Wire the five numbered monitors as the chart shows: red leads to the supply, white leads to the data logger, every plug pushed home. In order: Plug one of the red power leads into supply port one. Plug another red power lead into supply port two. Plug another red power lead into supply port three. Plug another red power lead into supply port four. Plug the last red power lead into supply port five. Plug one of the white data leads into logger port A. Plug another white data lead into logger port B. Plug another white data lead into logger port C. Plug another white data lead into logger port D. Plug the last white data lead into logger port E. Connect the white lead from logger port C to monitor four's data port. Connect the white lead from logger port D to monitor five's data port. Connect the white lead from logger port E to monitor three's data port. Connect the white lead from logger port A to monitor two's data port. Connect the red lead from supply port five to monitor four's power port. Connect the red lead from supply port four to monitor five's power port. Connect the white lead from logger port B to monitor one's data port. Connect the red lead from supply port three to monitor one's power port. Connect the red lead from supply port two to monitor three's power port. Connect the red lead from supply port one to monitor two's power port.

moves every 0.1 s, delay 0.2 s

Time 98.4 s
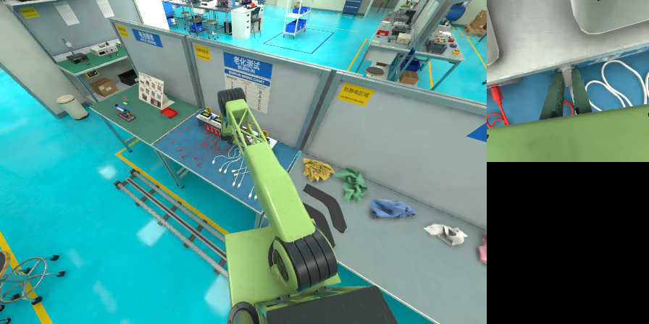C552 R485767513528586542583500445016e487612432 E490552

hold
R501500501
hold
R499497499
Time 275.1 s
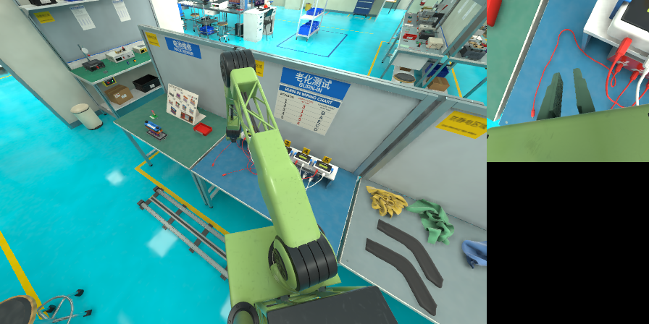C552 R480735489493586550599500514021e495570424 E490552

R481507485500478500500
R481508481500476500500
R480509477500475500500
R481510473500473501500
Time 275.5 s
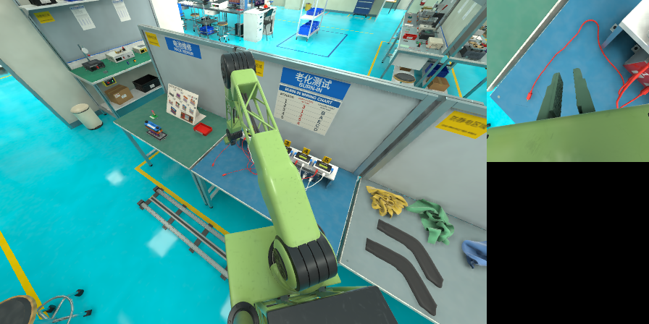C552 R472738484478586545589500545021e495572425 E490552

R482511468499471501500
R484511465499470500500
R486511461500468500500
R490511459500468501500
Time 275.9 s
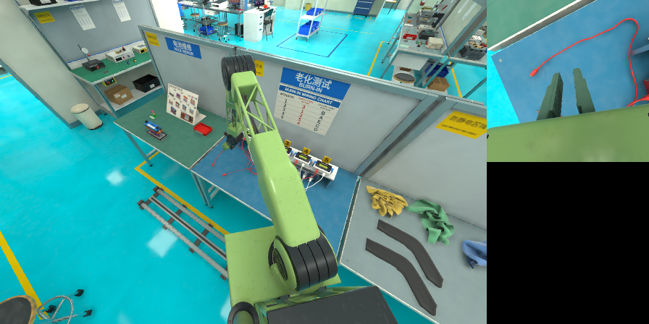C552 R463743472461587532564500577021e496575426 E490552

R494511458499468501500
R498511458499469500500
R501512458500470500500
R504514462500472501500
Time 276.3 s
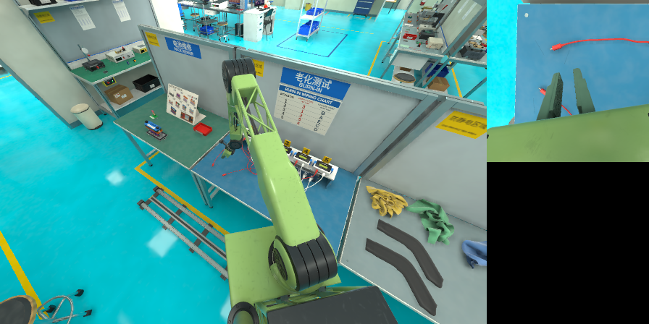C552 R459747454451587510520500598021e496579427 E490552

R506517467499474500500
R506520473499478500500
R506522478500481500500
R506518485500486500500
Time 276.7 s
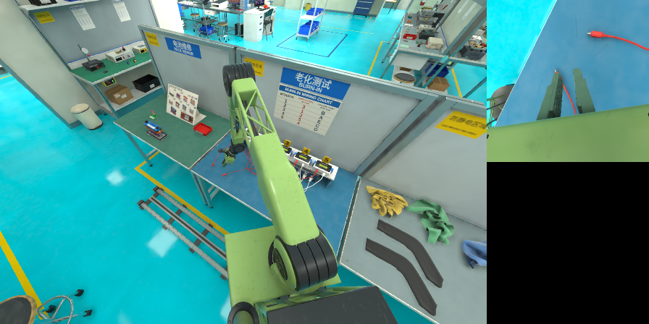C552 R460754437451587489478500597021e496584429 E490552

R504511492500492500500
R502506497500496500500
R500503499
R500501499
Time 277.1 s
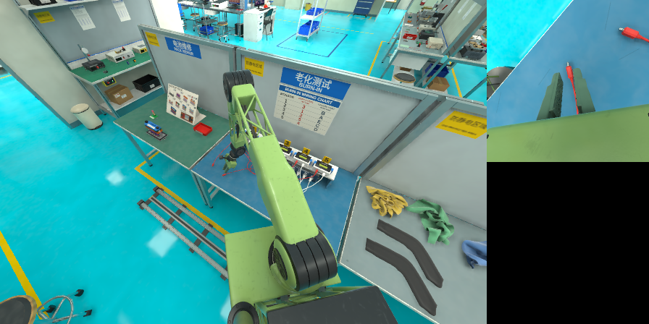C552 R463761430455587479457500590021e495592431 E490552

hold
hold
hold
hold
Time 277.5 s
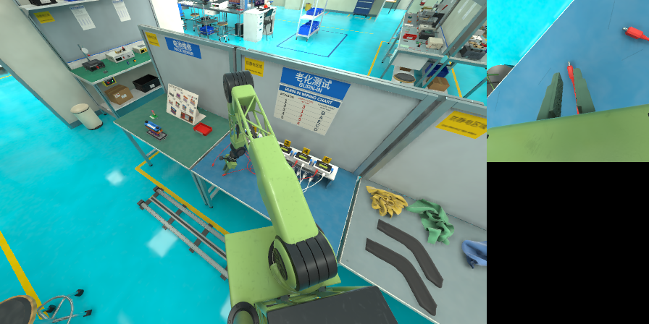C552 R463762429455587478456500590021e495592431 E490552

R498504500
R496509499
R495513499
R495514499
R496513499
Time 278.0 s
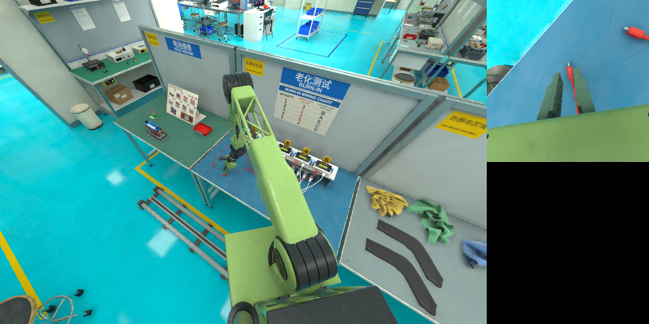C552 R462764429455587478456500590021e494594431 E490552

R498512500
R500510500
R500508500
R500506500
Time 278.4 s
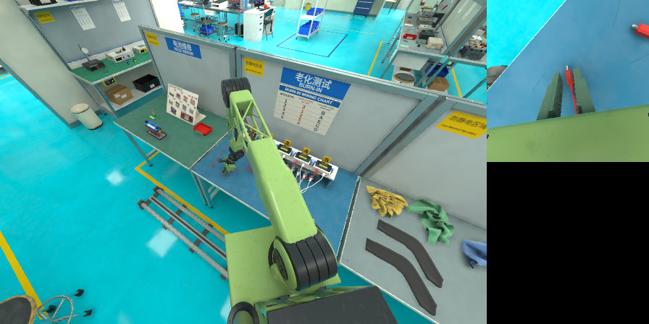C552 R460770429455587478456500590021e492600432 E490552

R500505500
R501503500
R500502500
hold
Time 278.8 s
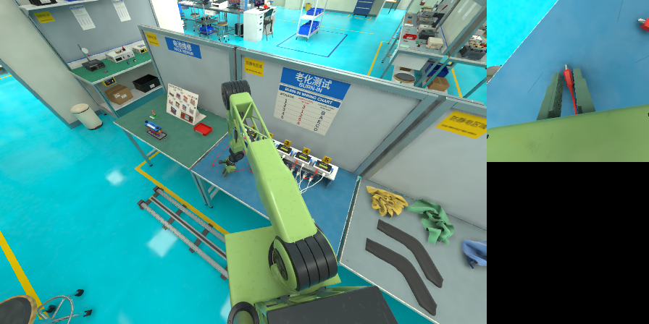C552 R460773429455587478456500590021e492603433 E490552

R500501500
R500500500500500500479
R500500500
hold
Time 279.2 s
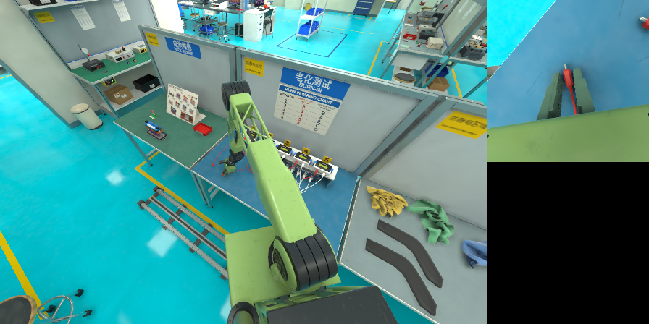C552 R460773429455587478456500590021e492604433 E490552

hold
hold
hold
hold
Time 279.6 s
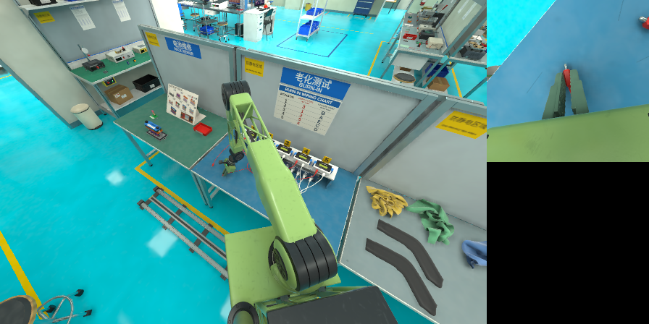C552 R460773429455587478456500590011e492604433 E490552

hold
R500494500
R500486501
R498476504499504500500
R497468508499509500500
